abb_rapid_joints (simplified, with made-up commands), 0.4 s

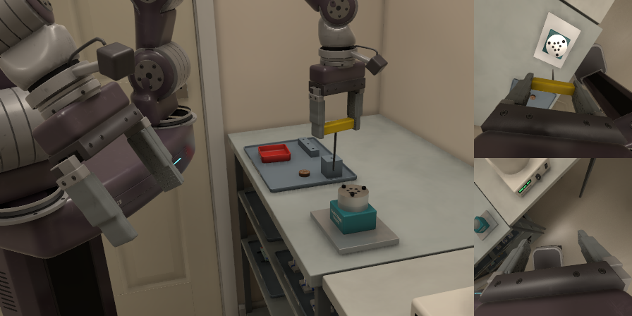R joints 27 -19 7 144 39 30 118, 322 -245 280, 47 11 -87, 8 -99 -8, 94. L joints 12 6 27 101 0 46 129, 403 258 202, -1 0 -100, -63 -78 1, 75. Torso joints 697. Base. Camera 601 -594 503, -41 83 -38, 91 41 -7
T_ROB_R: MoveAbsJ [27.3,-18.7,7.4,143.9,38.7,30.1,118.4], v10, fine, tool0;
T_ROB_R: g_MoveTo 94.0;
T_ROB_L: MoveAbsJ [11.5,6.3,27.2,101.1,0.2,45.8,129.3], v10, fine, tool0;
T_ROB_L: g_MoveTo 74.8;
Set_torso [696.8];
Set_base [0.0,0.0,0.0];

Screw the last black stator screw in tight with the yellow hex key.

T_ROB_R: MoveAbsJ [27.3,-18.8,7.4,143.9,38.6,30.1,118.4], v10, fine, tool0;
T_ROB_L: MoveAbsJ [2.1,14.0,24.8,92.4,0.3,49.2,138.6], v200, fine, tool0;
T_ROB_L: g_MoveTo 64.8;
Set_base [-0.1,0.1,0.0];
